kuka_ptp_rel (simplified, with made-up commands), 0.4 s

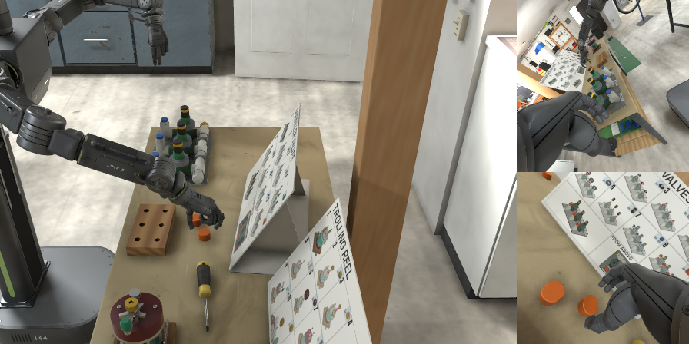R joints 94 53 -124 59 115 -29 -10, 640 -444 47, -1 0 -100, 100 10 -1, 51, tips 12 7 105, 20 70 105, 5 71 106, -8 34 56, -18 33 50. L joints 115 77 -110 109 123 -66 -50, 443 280 203, 1 0 -100, -26 97 0, 31, tips 13 -17 105, 20 -61 105, 6 -61 105, -9 -34 55, -18 -32 50. Torso joints 736. Base. Camera 745 -1588 995, 3 82 -56, 100 -3 1

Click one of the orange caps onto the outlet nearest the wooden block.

R: PTP_REL {A1 -0.86, A2 0.00, A3 0.78, A4 -0.27, A5 -0.36, A6 0.14, A7 -0.07}
R: GRIP(48.7)
R: SET_index({index_x 0.0, index_y -3.2, index_z 0.0})
R: SET_middle({middle_x 1.0, middle_y -3.0, middle_z 0.0})
L: PTP_REL {A1 -0.21, A2 0.01, A3 0.23, A4 -0.03, A5 -0.03, A6 -0.05, A7 0.01}
